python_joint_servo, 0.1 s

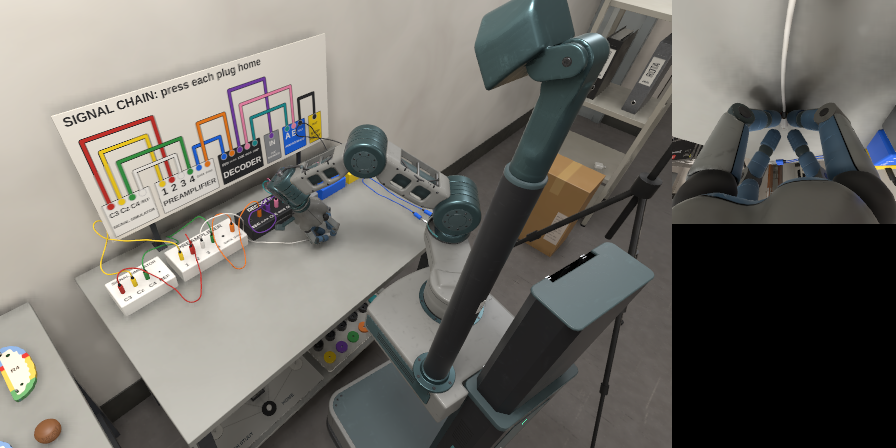R joints 33 -83 55 82 39 66 71, 501 86 23, -9 -51 -86, 59 -72 37, 20, tips 0 -18 157, 19 0 156, 0 20 157, -20 0 157. Torso joints 586. Base. Camera -282 600 965, 59 -41 -70, -53 -85 6
arm.servo_j([0.576, -1.443, 0.960, 1.427, 0.688, 1.145, 1.246])
arm.gripper.move(0.020)
arm.move_thumb(0.000, -0.018, 0.157)
arm.move_index(0.019, 0.000, 0.156)
arm.move_middle(0.000, 0.020, 0.157)
arm.move_ring(-0.020, 0.000, 0.157)
torso.move(0.586)
base.move(0.000, 0.000, 0.000)

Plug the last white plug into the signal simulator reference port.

arm.servo_j([0.579, -1.445, 0.963, 1.428, 0.684, 1.140, 1.249])
arm.gripper.move(0.000)
arm.move_thumb(0.000, -0.009, 0.152)
arm.move_index(0.004, 0.000, 0.149)
arm.move_middle(0.000, 0.004, 0.149)
arm.move_ring(-0.003, 0.000, 0.149)
